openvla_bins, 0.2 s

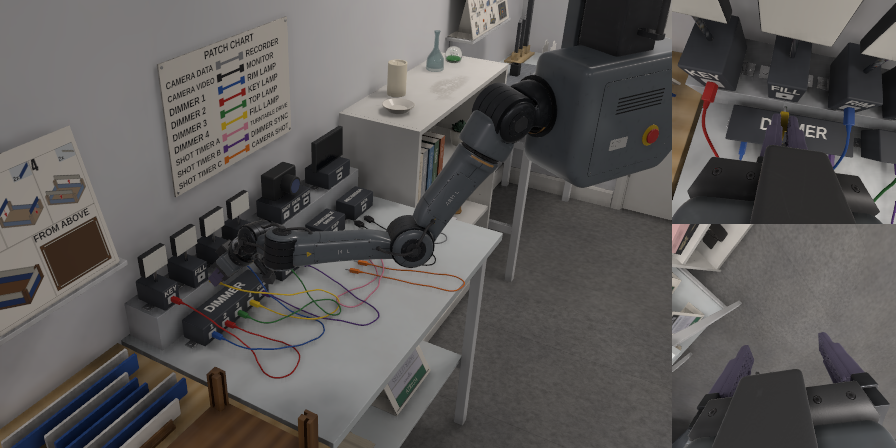R 809 -243 2268, 0 86 51, 88 -24 40, 94. L -291 131 1720, -54 49 68, 53 -43 73, 11. Base. Camera 1126, 0 -86 -51

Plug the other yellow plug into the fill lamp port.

128 128 128 128 128 128 255 122 127 129 128 128 128 0 128 128 128
